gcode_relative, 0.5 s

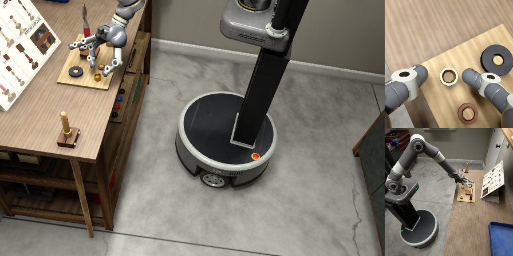R 560 462 929, 26 57 -78, 93 -36 4, 42, tips 0 -38 176, 30 125 157, 0 27 177, -30 125 157. Base. Camera 54 1438 1914, 7 -63 -77, -96 -25 12

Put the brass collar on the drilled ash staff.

G91 G1 X3.1 Y0.1 Z-3.8 A-0.3 B0.3 C0.5 S41.1
M100 (thumb) 0.0 -2.5 2.5
M100 (index) 0.0 2.9 -3.2
M100 (middle) 0.0 17.3 5.4
M100 (ring) 0.0 2.9 -3.2
